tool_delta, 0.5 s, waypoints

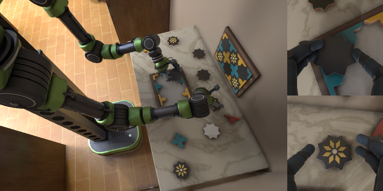R 270 781 344, 65 74 16, 35 -11 -93, 71, tips 0 -45 145, 12 43 147, -12 43 147. L 89 777 518, 63 77 -2, -28 21 -94, 54, tips 0 38 146, 12 -28 146, -12 -39 147. Camera 1670, -11 89 44, 99 12 0

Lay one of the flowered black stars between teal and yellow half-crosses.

R488497514500500500501t500500500m500500500 L495502505501501501484t500493499i500501500m500510498
